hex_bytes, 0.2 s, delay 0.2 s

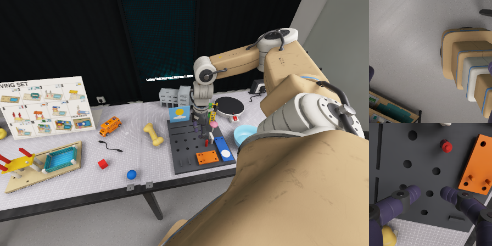R 65 509 441, 0 100 0, 39 0 -92, 22, tips 0 -19 146, 0 19 146. L -525 240 -108, 0 100 0, 64 0 77, 126, tips 0 75 146, 0 -74 147. Base. Head -50 45. Camera 1376, 0 71 71, 100 0 0

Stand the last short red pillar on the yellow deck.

7EF7FB7FD800800800D5480080080080080080080F7EF80C8008008000008008008008008008007C57D57DA800800
